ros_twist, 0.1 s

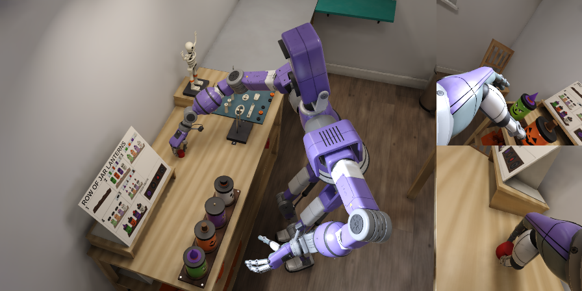R 582 -328 26, 0 0 -100, 88 47 0, 18, tips 15 23 124, 16 68 126, 6 44 68, -10 40 60. L 376 363 216, 71 -60 -38, -64 -77 0, 96, tips 15 9 124, 21 -103 125, 4 -103 125, -12 -103 121. Base. Camera 560 935 1552, -9 -63 -77, -98 21 -6

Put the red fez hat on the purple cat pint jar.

right_twist: {linear: {x: -0.035, y: 0.063, z: 0.100}, angular: {x: -0.01, y: 0.01, z: -0.08}}
right_gripper: {position: 0.003}
right_thumb: {thumb_x: 0.000, thumb_y: 0.000, thumb_z: 0.000}
right_index: {index_x: 0.000, index_y: 0.000, index_z: 0.000}
right_middle: {middle_x: 0.000, middle_y: 0.000, middle_z: 0.000}
right_ring: {ring_x: 0.000, ring_y: 0.000, ring_z: 0.000}
left_twist: {linear: {x: 0.000, y: 0.000, z: 0.000}, angular: {x: 0.00, y: 0.00, z: 0.00}}
left_gripper: {position: 0.096}
left_thumb: {thumb_x: 0.000, thumb_y: 0.000, thumb_z: 0.000}
left_index: {index_x: 0.000, index_y: 0.000, index_z: 0.000}
left_middle: {middle_x: 0.000, middle_y: 0.000, middle_z: 0.000}
left_ring: {ring_x: 0.000, ring_y: 0.000, ring_z: 0.000}
cmd_vel: {linear: {x: 0.000, y: 0.000}, angular: {z: 0.00}}
